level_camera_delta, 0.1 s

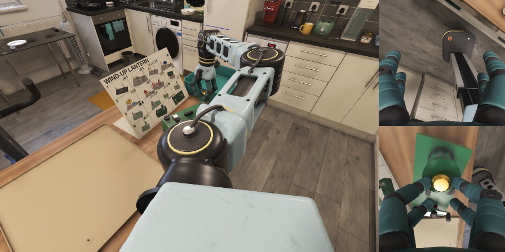R 59 438 656, -6 100 -7, 76 0 -65, 25, tips 19 -21 131, 19 20 131, -19 20 131, -19 -20 131. L -303 278 -275, 0 100 0, 12 0 99, 112, tips 19 66 131, 19 -66 131, -19 -66 131, -19 66 131. Base. Head -83 44. Camera 622, 0 69 72, 100 0 0

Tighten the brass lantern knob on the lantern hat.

R499500500500505500483t500502499i500496498m500498499r500503499 L500500500500500500500 B500500500 E501500
